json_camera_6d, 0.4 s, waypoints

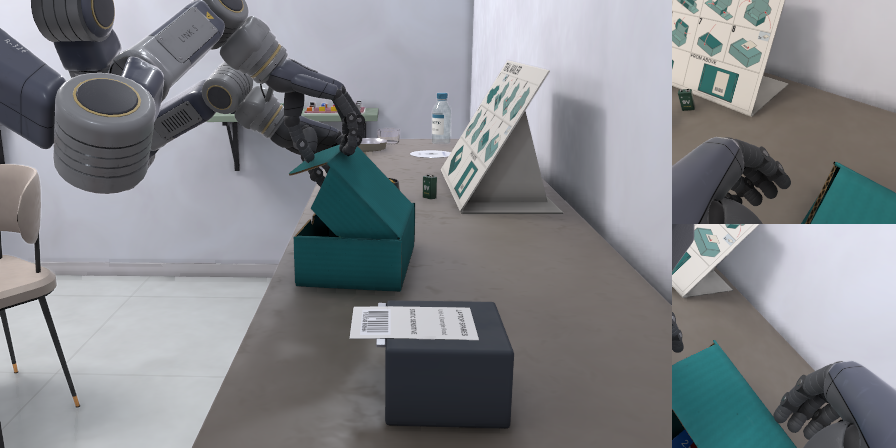R -14 -107 1032, 18 94 29, 96 -24 16, 38, tips 17 21 124, 21 74 125, 4 74 126, -13 75 122, -27 77 109. L 8 -72 1179, 44 86 -28, -75 18 -63, 59, tips 16 -11 124, 21 -85 126, 4 -85 126, -13 -85 122, -28 -87 110. Base. Camera 342, -1 -97 -26
{"right": {"position": [-0.014, -0.107, 1.032], "rotation": [-0.218, -0.252, 0.943, 0.959, -0.236, 0.158], "gripper": 0.038, "thumb": [0.017, 0.021, 0.124], "index": [0.021, 0.074, 0.125], "middle": [0.004, 0.074, 0.126], "ring": [-0.013, 0.075, 0.122], "little": [-0.027, 0.077, 0.109]}, "left": {"position": [0.008, -0.072, 1.179], "rotation": [0.492, -0.486, -0.722, -0.752, 0.181, -0.634], "gripper": 0.059, "thumb": [0.016, -0.011, 0.124], "index": [0.021, -0.085, 0.126], "middle": [0.004, -0.085, 0.126], "ring": [-0.013, -0.085, 0.122], "little": [-0.028, -0.087, 0.110]}, "base": [0.000, 0.000, 0.000]}

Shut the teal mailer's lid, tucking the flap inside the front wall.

{"right": {"position": [-0.014, -0.107, 1.032], "rotation": [-0.219, -0.251, 0.943, 0.958, -0.237, 0.160], "gripper": 0.039, "thumb": [0.015, 0.019, 0.124], "index": [0.022, 0.073, 0.125], "middle": [0.004, 0.074, 0.126], "ring": [-0.013, 0.075, 0.121], "little": [-0.027, 0.077, 0.109]}, "left": {"position": [-0.008, -0.086, 1.216], "rotation": [0.494, -0.484, -0.722, -0.752, 0.179, -0.634], "gripper": 0.060, "thumb": [0.015, -0.010, 0.124], "index": [0.021, -0.085, 0.126], "middle": [0.004, -0.085, 0.125], "ring": [-0.013, -0.085, 0.122], "little": [-0.027, -0.087, 0.109]}, "base": [0.000, 0.000, 0.000]}
